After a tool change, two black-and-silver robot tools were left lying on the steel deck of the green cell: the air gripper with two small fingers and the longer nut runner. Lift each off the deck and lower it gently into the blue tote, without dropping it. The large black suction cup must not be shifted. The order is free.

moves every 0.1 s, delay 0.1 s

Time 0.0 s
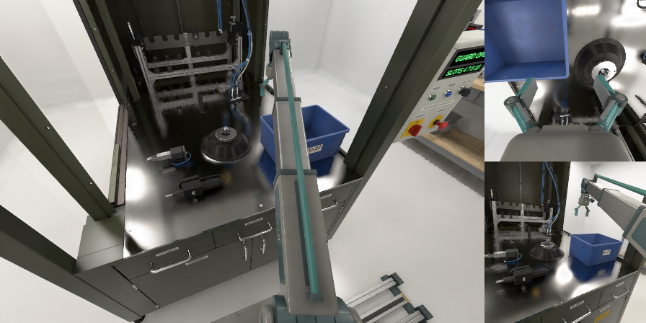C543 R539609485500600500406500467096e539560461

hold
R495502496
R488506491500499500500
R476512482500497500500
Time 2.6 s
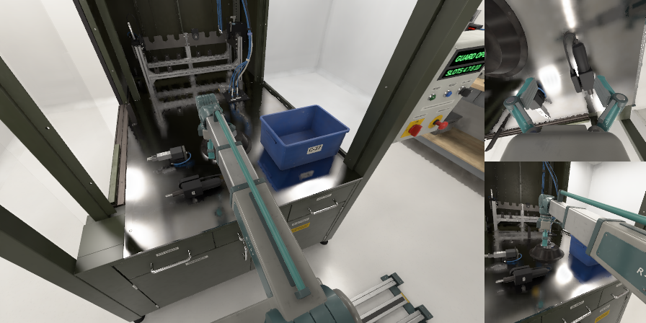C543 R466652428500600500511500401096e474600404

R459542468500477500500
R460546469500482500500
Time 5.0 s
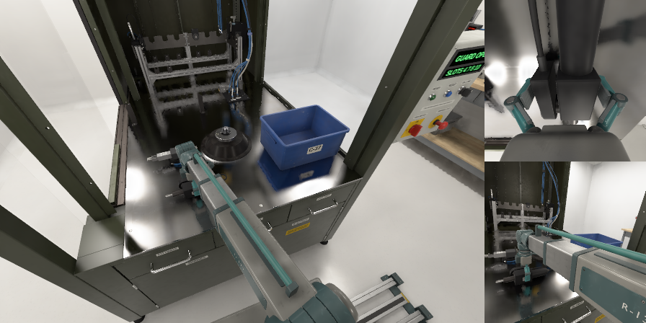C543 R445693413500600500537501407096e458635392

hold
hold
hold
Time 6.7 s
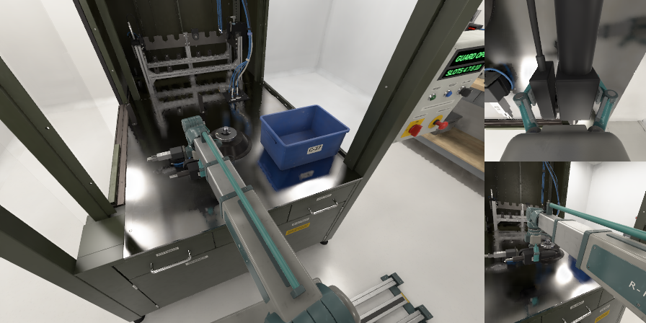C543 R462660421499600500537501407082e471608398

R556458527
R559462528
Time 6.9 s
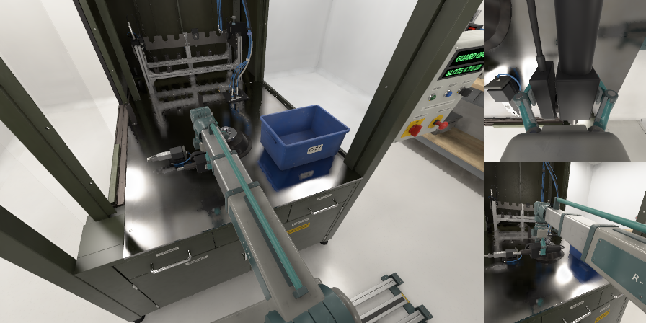C543 R468655424499600500537501407082e478602401

R560466529
R562469530
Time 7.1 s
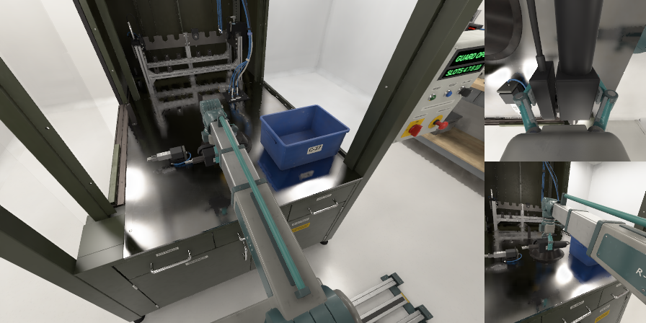C543 R480649430499600500537501407082e486598406

R563472530
R564476531
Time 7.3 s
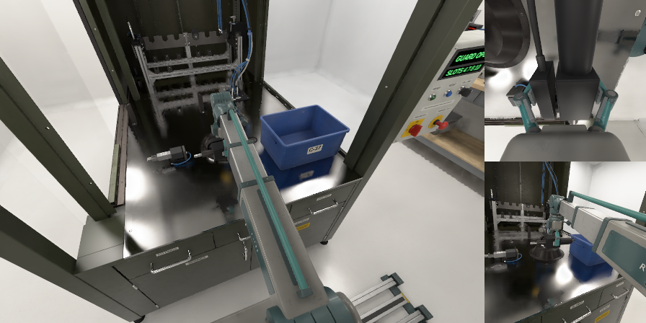C543 R488646434499600500537501407082e495594410

R565478531
R565481531
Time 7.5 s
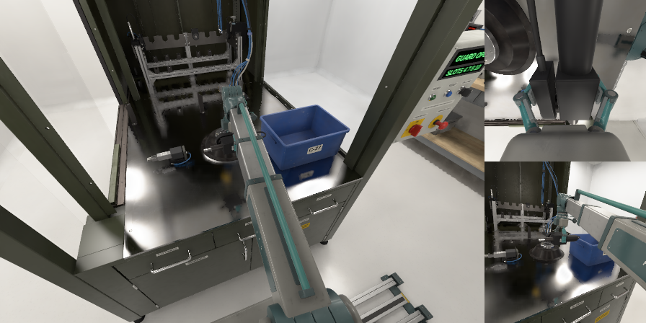C543 R498643439499600500537501407082e504591415

R566483532
R566485532
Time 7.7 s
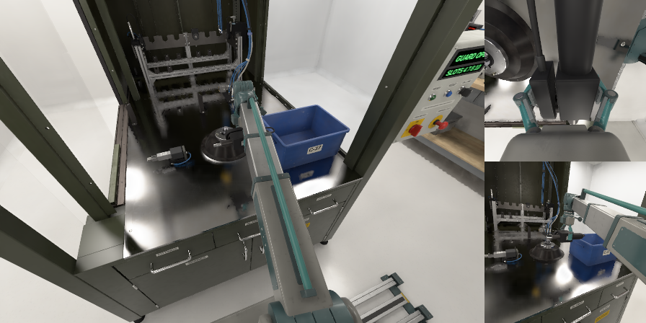C543 R511640445499600500537501407082e512589420

R566487532
R566489532
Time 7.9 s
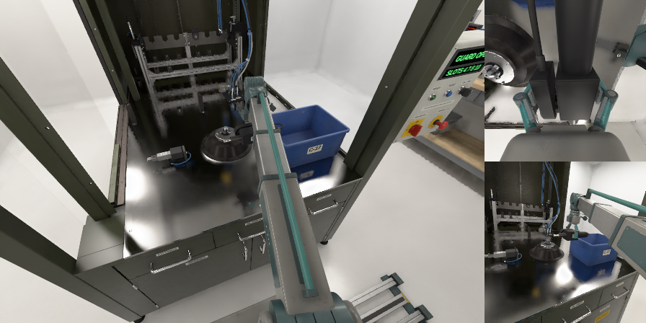C543 R519638449499600500537501407082e521587425

R567491532500500499500
R567493532
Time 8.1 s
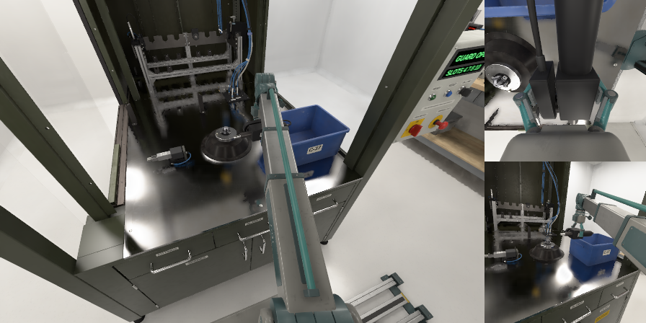C543 R529637454499600500537501407082e531586430

R567495532
R567497532
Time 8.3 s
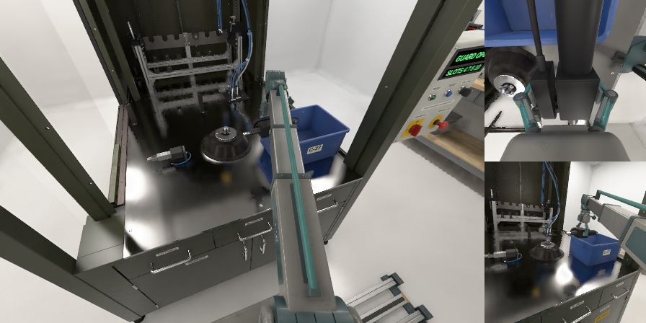C543 R543637461499600500537500407082e540586435

R567498532
R567499532
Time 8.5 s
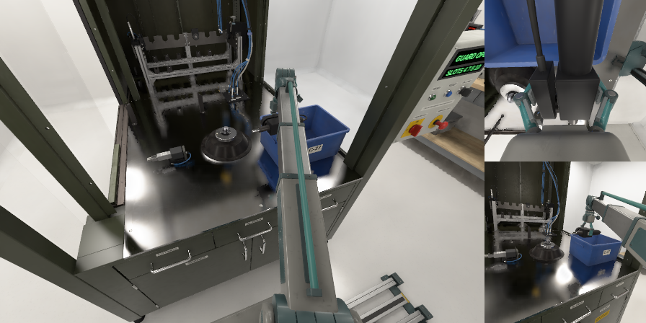C543 R551637465499600500537500407082e549586440

R566501532
R566502532
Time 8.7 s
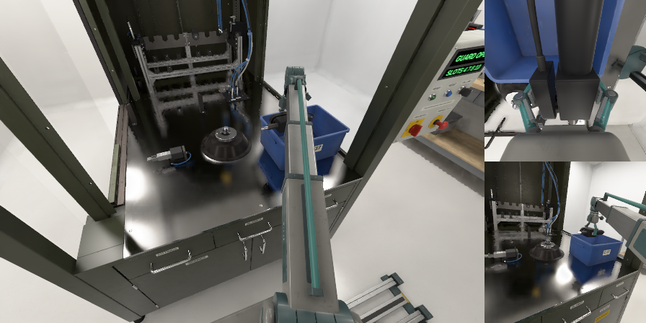C543 R562637470499600500537500407082e559586446

R563503531
R559503528
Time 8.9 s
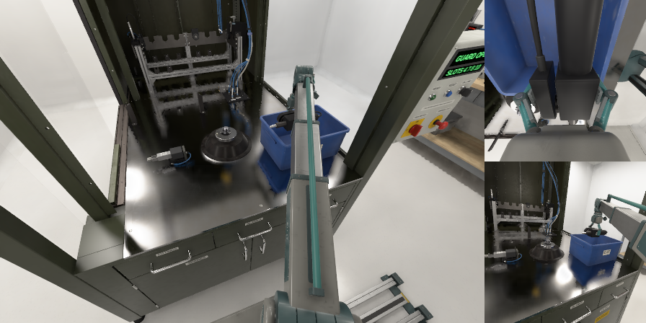C543 R574639477499600500537500407082e568587451

R549502523
R537501517
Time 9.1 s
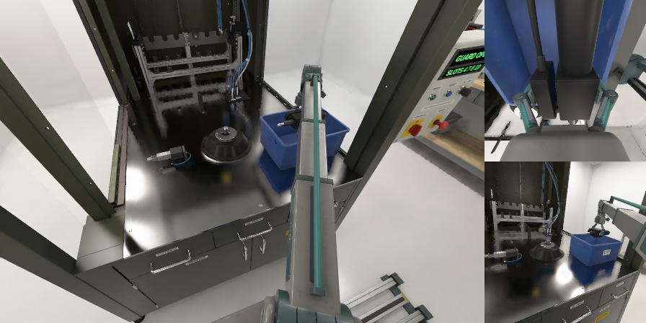C543 R581640480499600500537500407082e576587455

R522500510
R511498505
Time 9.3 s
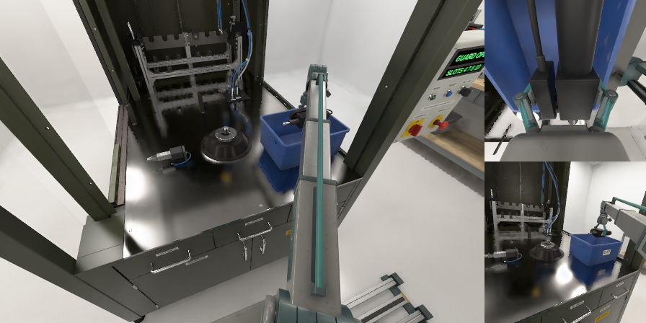C543 R586640482500600500537500407082e580588458

R503497501
hold
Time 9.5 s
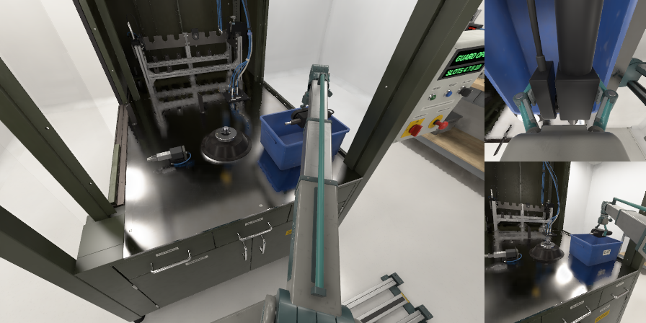C543 R586640482500600500537500407082e581588458

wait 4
R500496499
hold
hold
R500504497
R500514496
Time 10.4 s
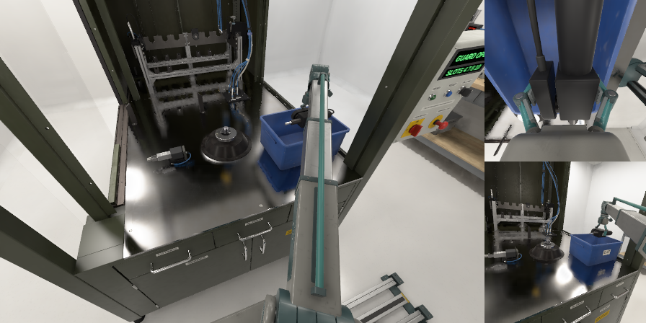C543 R587640482500600500537500407082e581588458

R501528495
R501538496500501500500
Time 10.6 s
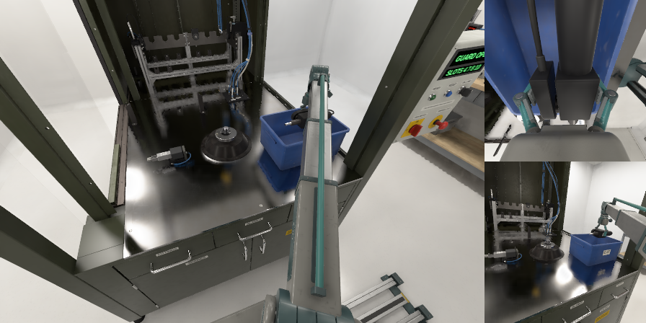C543 R587643482500600500537500407082e581592457

R501549497
R500557498
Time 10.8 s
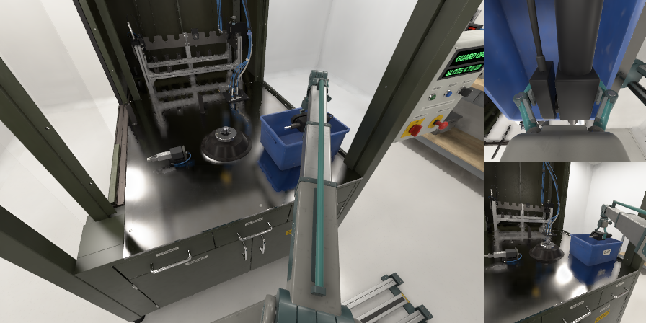C543 R587650481500600500536500407082e581598457

R500562499
R500563499
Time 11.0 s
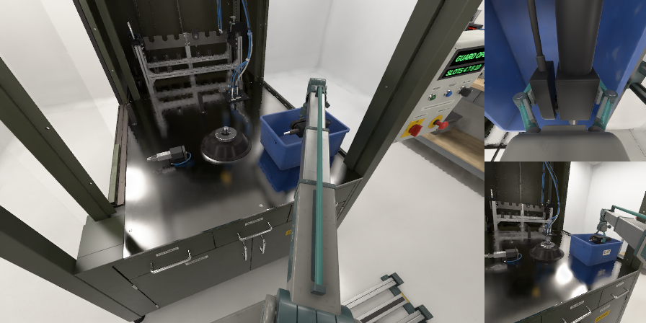C543 R587660481500600500536500407082e581608457

R500561500
R500557500
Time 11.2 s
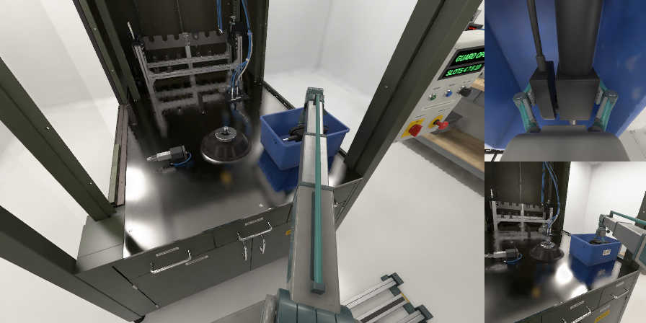C543 R587670481500600500536500407082e581617456

R500549499
R500540499
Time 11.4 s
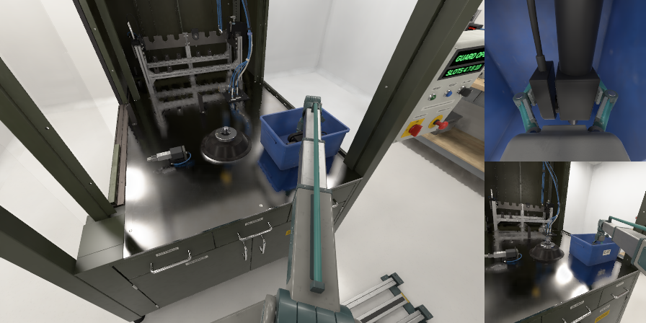C543 R587680481500600500536500407082e581625457

R500528499
R500518499
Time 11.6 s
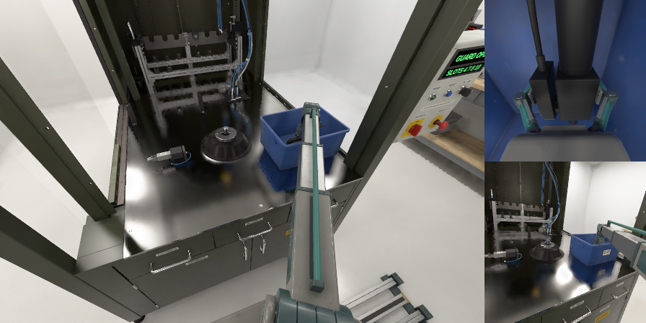C543 R587687481500600500536500407082e581631456

R500512499
R500508499
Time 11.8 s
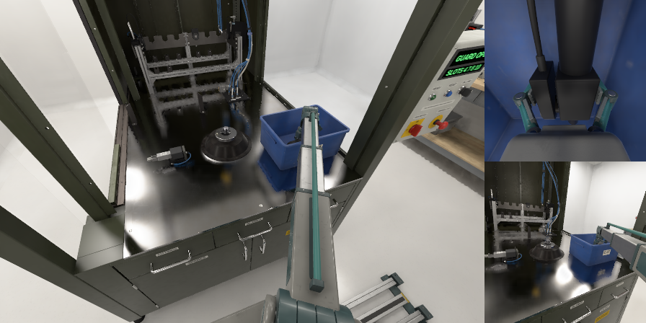C543 R587691481500600500536500407082e581633456

hold
hold
